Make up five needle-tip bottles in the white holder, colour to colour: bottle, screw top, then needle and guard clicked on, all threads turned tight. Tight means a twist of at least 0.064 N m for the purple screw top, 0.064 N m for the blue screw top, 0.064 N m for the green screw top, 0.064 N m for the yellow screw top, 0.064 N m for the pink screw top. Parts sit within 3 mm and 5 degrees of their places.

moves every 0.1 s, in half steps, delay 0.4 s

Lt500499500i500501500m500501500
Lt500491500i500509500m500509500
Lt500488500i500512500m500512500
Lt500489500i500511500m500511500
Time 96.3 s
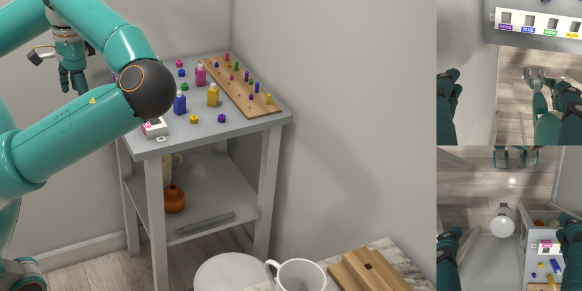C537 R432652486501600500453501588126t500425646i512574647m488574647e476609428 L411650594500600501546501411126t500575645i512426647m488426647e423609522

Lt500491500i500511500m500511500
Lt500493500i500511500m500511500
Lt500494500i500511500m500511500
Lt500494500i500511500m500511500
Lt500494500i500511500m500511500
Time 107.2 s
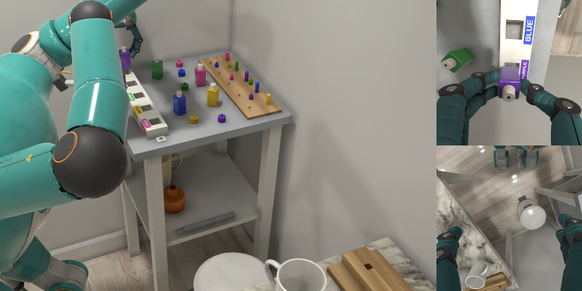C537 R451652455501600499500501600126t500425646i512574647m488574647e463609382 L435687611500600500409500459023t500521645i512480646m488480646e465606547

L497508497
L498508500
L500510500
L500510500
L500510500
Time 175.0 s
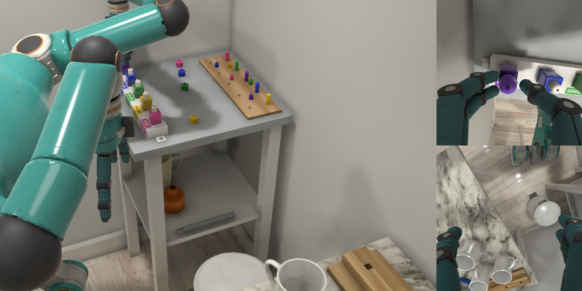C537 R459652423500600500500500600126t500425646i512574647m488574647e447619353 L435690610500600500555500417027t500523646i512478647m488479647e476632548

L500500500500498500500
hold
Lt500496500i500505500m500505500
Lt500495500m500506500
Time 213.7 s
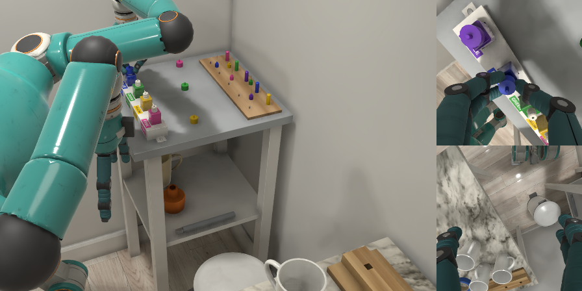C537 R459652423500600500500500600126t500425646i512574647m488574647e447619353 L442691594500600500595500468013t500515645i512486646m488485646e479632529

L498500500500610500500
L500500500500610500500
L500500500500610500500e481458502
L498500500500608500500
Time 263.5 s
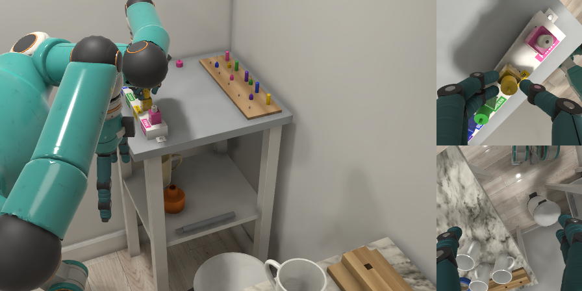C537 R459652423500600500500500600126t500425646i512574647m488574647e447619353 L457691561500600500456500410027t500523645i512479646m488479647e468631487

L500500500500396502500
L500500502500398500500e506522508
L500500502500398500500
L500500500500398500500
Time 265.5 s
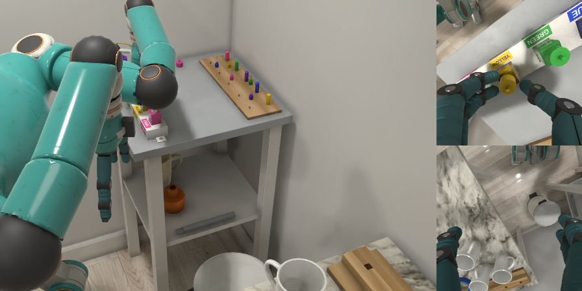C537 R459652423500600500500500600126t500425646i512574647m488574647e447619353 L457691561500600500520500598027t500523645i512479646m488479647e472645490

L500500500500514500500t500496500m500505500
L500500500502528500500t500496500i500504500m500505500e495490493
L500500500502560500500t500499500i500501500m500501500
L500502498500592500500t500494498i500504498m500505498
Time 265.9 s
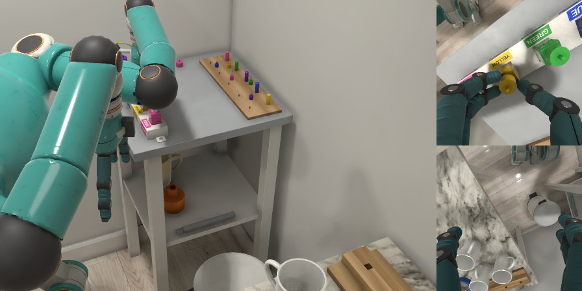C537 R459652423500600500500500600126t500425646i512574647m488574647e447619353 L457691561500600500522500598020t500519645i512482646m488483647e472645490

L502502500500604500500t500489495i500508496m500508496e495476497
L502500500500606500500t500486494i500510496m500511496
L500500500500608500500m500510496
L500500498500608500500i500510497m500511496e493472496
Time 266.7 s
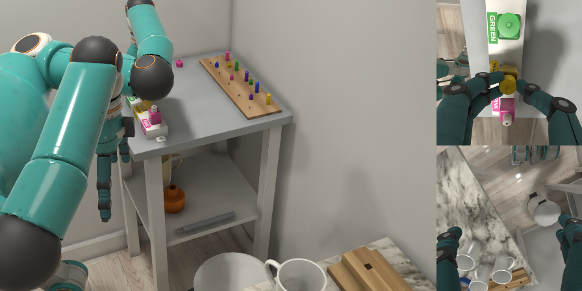C537 R459652423500600500500500600126t500425646i512574647m488574647e447619353 L457691561500600500596500528013t500516645i512485646m488486646e470638488

L500500498500608500500
L500500498500608498500e490470500
L498500500500606498500
L498500500500608500500e489468502
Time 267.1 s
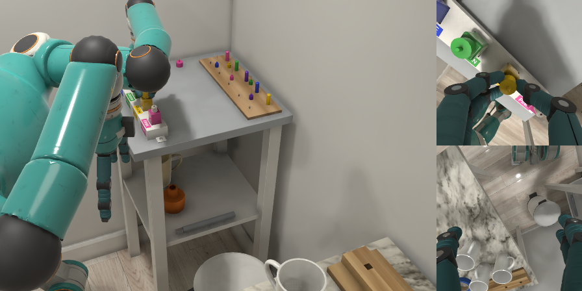C537 R459652423500600500500500600126t500425646i512574647m488574647e447619353 L457691561500600500586500449013t500516645i512486646m488486646e469632487

L500500498500608500500
L500500498500608500500
L498500500500608500500e489470504
L498500500500606500500
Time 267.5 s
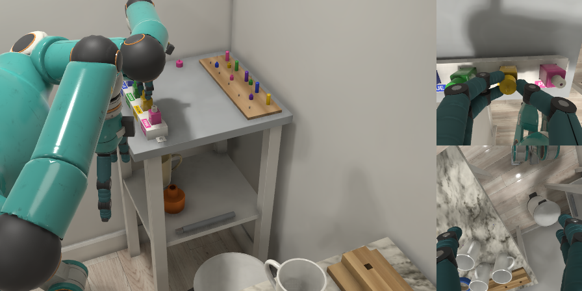C537 R459652423500600500500500600126t500425646i512574647m488574647e447619353 L457691561500600500522500402013t500516645i512486646m488486646e467626487

L498500500500606500500e486466507
L500500500500608500500
L500500500500608498500e497492503
L500500502500602498500t500489496i500508497m500509497
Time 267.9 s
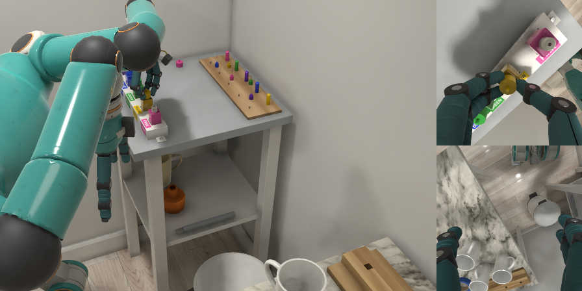C537 R459652423500600500500500600126t500425646i512574647m488574647e447619353 L457691561500600500443500418013t500516645i512486646m488486646e464620487

L500500502500582500500e500496502
L500500500500560500500t500487495i500509497e504512499
L502500500500548500500i500510496m500509496
L502500498500542500500i500511496m500507497
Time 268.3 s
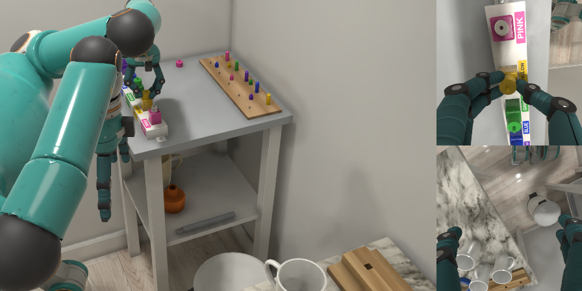C537 R459652423500600500500500600126t500425646i512574647m488574647e447619353 L456691561500600500401500485013t500516645i512486646m488486646e462615488

L500500498500526500500
L500500498500510500500
Li500513495m500504498
hold
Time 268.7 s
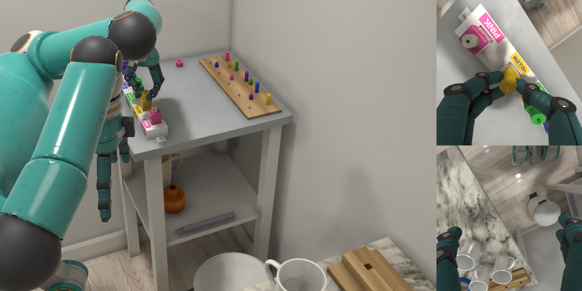C537 R459652423500600500500500600126t500425646i512574647m488574647e447619353 L456691561500600500408500538012t500516645i512485646m488489645e462615489

Lt500490496i500510497m500503499
Lt500496499i500503499m500501500
Lt500501500i500499500m500499500
Lt500502500i500498500m500498500
Lt500503500i500497500m500496500
Lt500504500i500496500m500494500
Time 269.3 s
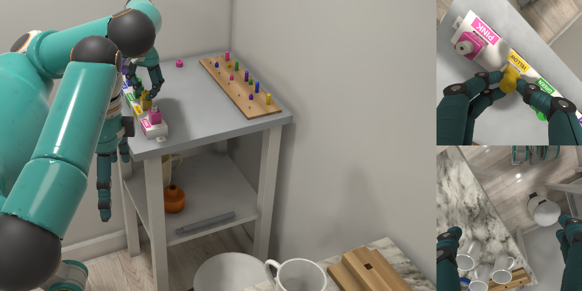C537 R459652423500600500500500600126t500425646i512574647m488574647e447619353 L456691561500600500411500545012t500516645i512484647m488490645e462614489

Lt500505500i500496500m500490501
Lt500503500i500498500m500490501
Lm500494501
hold
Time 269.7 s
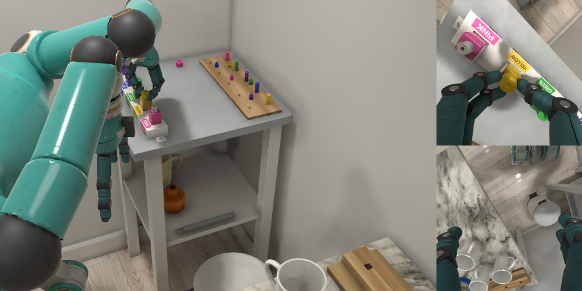C537 R459652423500600500500500600126t500425646i512574647m488574647e447619353 L457691561500600500411500546016t500518645i512482647m488489645e462614489

hold
hold
hold
hold
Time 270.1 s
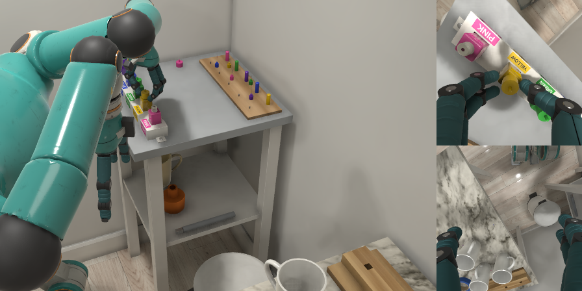C537 R459652423500600500500500600126t500425646i512574647m488574647e447619353 L457691561500600500411500546027t500523646i512478647m488478646e462614489

L500498500
L500488500
L500476502
L503470515500492500500
L509472533500482500500
L515488559500476500500
L519504578500470500500
L521514589500468500500
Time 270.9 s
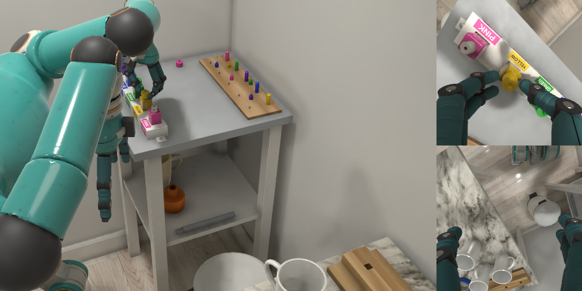C537 R459652423500600500500500600126t500425646i512574647m488574647e447619353 L456689561500600500411500546027t500523646i512478647m488478646e461613488

L522518591500468500500
L524520592500468500500
L522520591500468498500
L522518593500468498500e516522590
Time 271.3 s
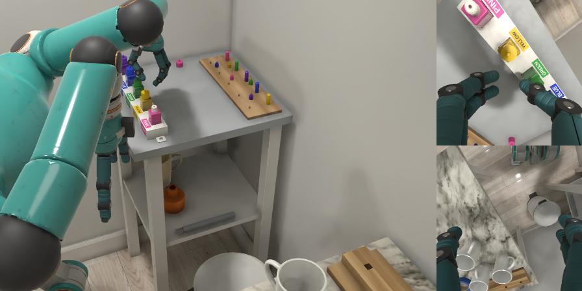C537 R459652423500600500500500600126t500425646i512574647m488574647e447619353 L459685573500600500404500529027t500523646i512478647m488478646e467613500

L522518591500468500500e511524587
L522518591502468500500e506526581
L522518591502468498500
L522520591500468498500
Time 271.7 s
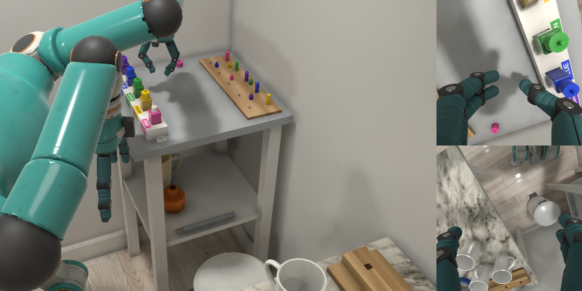C537 R459652423500600500500500600126t500425646i512574647m488574647e447619353 L464690594500600500400500504027t500523646i512478647m488478646e474618521

L522520591500468498500
L521520587502468498500
L518520574502470498500
L513520550500474498500
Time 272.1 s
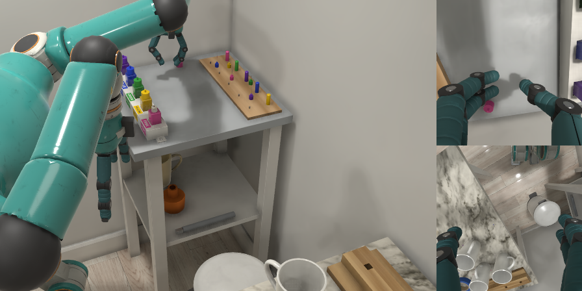C537 R459652423500600500500500600126t500425646i512574647m488574647e447619353 L470694617500600500403499477027t500523646i512478647m488478646e475626546

L508518527500480498500
L502510509500490500500
hold
L500500500
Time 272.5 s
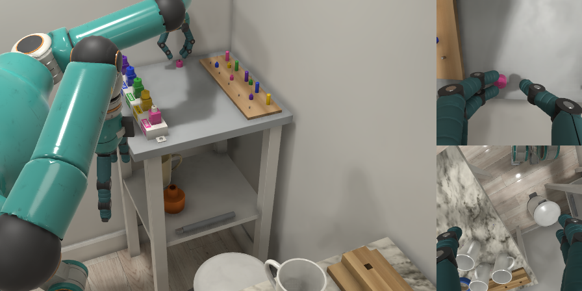C537 R459652423500600500500500600126t500425646i512574647m488574647e447619353 L473698633500600500410500457027t500523646i512478647m488478646e473633558

hold
L500502500
L500508498
L500516498e501502496
L500524500e502506500
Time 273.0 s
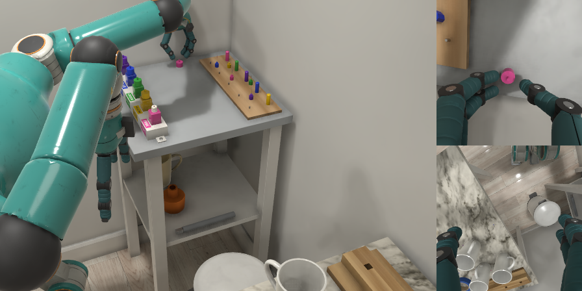C537 R459652423500600500500500600126t500425646i512574647m488574647e447619353 L474700636500600500414500449027t500523646i512478647m488478646e472636562

L500528500e502510500
L500524500
L500514500
hold
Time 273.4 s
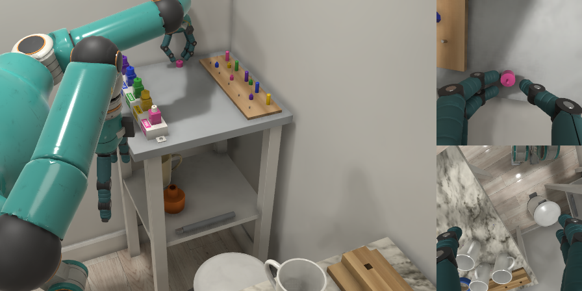C537 R459652423500600500500500600126t500425646i512574647m488574647e447619353 L474703636500600500414500449027t500523646i512478647m488478646e472636562

L500502500
hold
hold
Lt500496500i500505500m500504500
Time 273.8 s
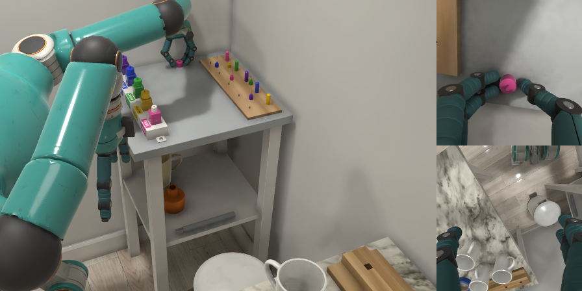C537 R459652423500600500500500600126t500425646i512574647m488574647e447619353 L474707636500600500414500449027t500523646i512478647m488478646e472638562

Lt500495500i500506500m500505500
Lt500495500
Lt500495500i500506500m500505500
Lt500495500i500506500m500505500
Lt500499500i500501500m500505500
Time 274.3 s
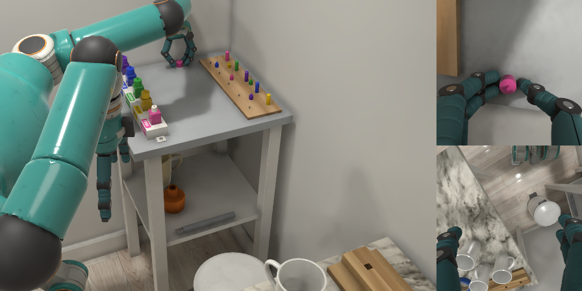C537 R459652423500600500500500600126t500425646i512574647m488574647e447619353 L474707636500600500414500449022t500520646i512481647m488481646e472638562

Lt500497499i500503499m500501500
Lt500494497i500505497m500503498
Lt500490496i500507497m500505498
Lm500506497
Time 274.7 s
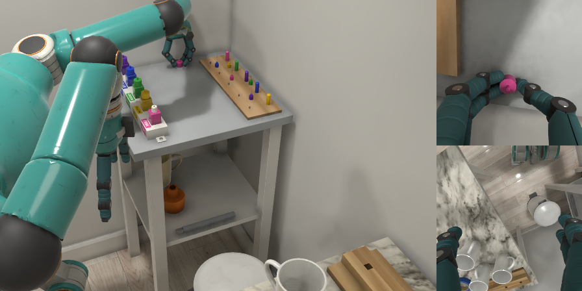C537 R459652423500600500500500600126t500425646i512574647m488574647e447619353 L474707636500600500414500449015t500517646i512485648m488484647e472638562

Lt500491497i500507498
hold
Lm500506498
hold
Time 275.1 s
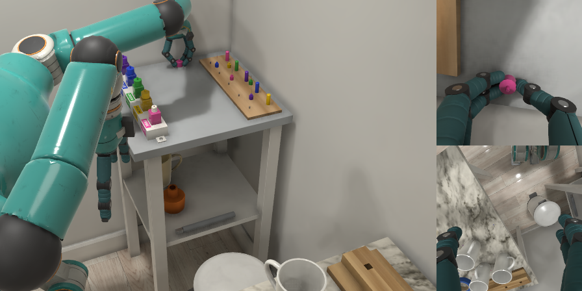C537 R459652423500600500500500600126t500425646i512574647m488574647e447619353 L474707636500600500414500449014t500516645i512486647m488484647e472638562

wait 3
L500498500
L500496500
L500486500
L499478496500498500500
L498474471502494500500
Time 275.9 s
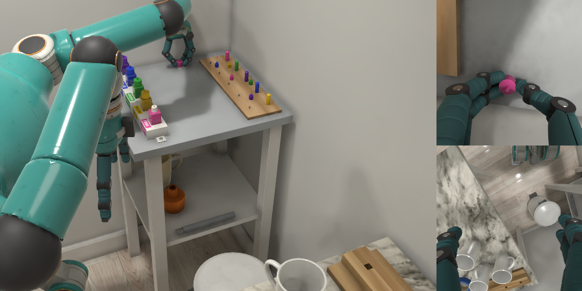C537 R459652423500600500500500600126t500425646i512574647m488574647e447619353 L474707636500600500414500449013t500516645i512486647m488484646e472638562

L494474443502490500500
L492476420500488500500
L490478409498484500500e518468414
L488480407498482502500e514474413
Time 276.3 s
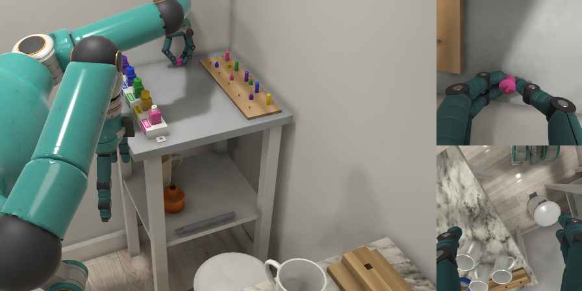C537 R459652423500600500500500600126t500425646i512574647m488574647e447619353 L474705636500600500414500448013t500516645i512486647m488484646e472637562

L488480407500484502500e509478406
L489482405500484502500
L489480405498482502500
L489480405498482502500
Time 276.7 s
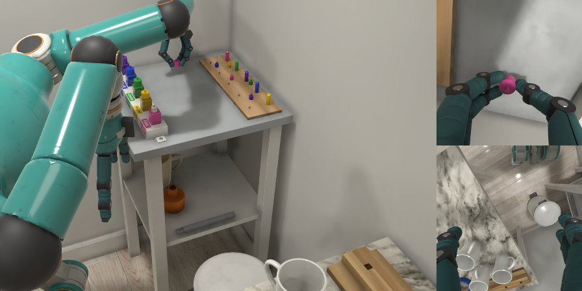C537 R459652423500600500500500600126t500425646i512574647m488574647e447619353 L473699620501600500420501440013t500516645i512486647m488484646e477631546

L489482405500482502500
L489480405500484502500e479488403
L488480407500484500500
L488480407498482500500
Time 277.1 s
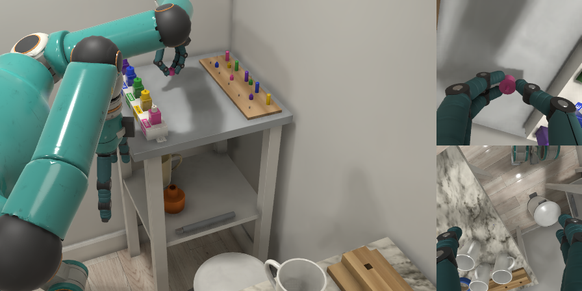C537 R459652423500600499500501600126t500425646i512574647m488574647e447619353 L470695599500600501428501430013t500516645i512486647m488484646e478627525

L490480408498482502500
L491480406498482502500
L488482407500484502500
L489484413500484500500e443512417
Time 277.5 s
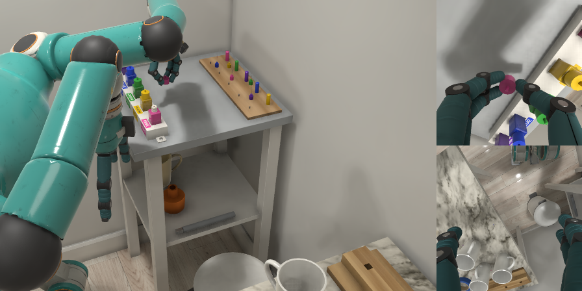C537 R459652423500600500500500600126t500425646i512574647m488574647e447619353 L468691578501600501438501421013t500516645i512486647m488484646e474625503

L491488422498482500500e445512428
L494498447498486502500e462514450
L498508471500490502500
L500510490
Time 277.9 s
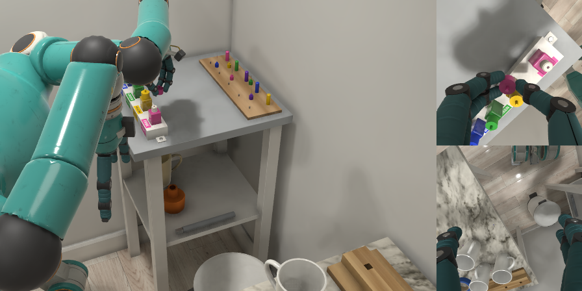C537 R459652423500600499500501600126t500425646i512574647m488574647e447619353 L466686557500600501449501414013t500516645i512486647m488484646e464628481

L500504498498498500500
hold
hold
L500500500
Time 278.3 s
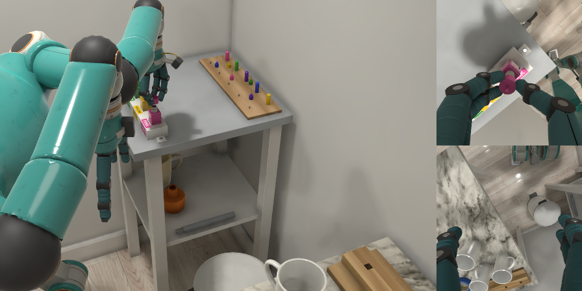C537 R459652423500600500500500600126t500425646i512574647m488574647e447619353 L464686544500600501459501409013t500516645i512486647m488484646e455631470

L500504500
L500506500
L500506500
L500506500
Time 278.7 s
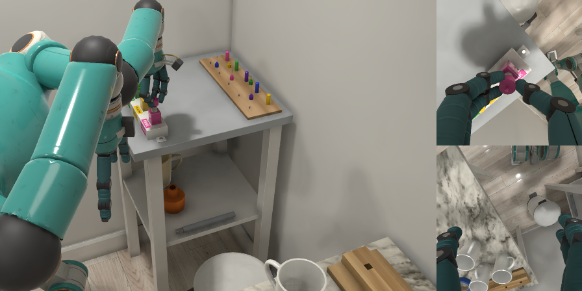C537 R459652423500600500500500600126t500425646i512574647m488574647e447619353 L464686544500600500460500408013t500516645i512486647m488484646e455631470

L500506500
L500506500
L500506500
L500506500
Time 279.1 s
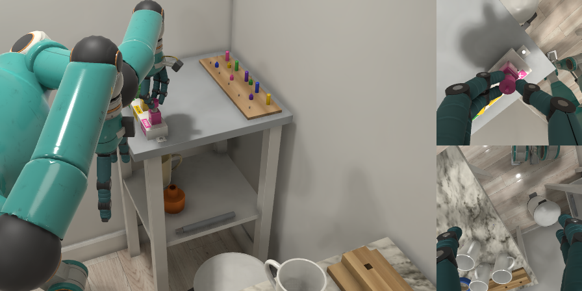C537 R459652423500600500500500600126t500425646i512574647m488574647e447619353 L464687544500600500460500408013t500516645i512486647m488484646e455632470

L500506500
L500506500
L500506500
L500500500
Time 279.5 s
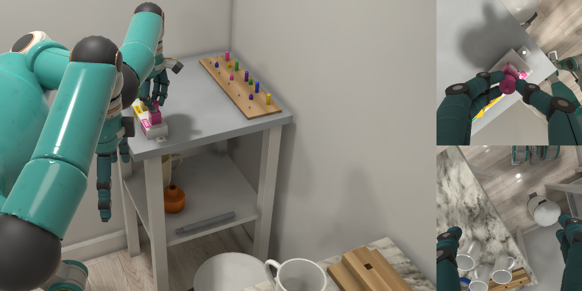C537 R459652423500600500500500600126t500425646i512574647m488574647e447619353 L464689544500600500460500408013t500516645i512486647m488484646e455633470

hold
hold
hold
hold
